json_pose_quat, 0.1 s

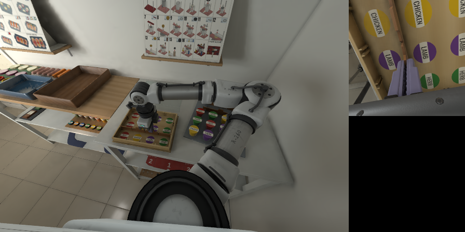R 570 141 50, 0 0 -100, 99 -13 0, 3. Base. Camera 248 5 533, 65 4 -76, 6 -100 0
{"arm": {"position": [0.570, 0.141, 0.050], "rotation": [0.001, -0.751, -0.660, 0.000], "gripper": 0.003}, "base": [0.000, 0.000, 0.000]}

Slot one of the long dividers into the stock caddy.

{"arm": {"gripper": 0.010}}
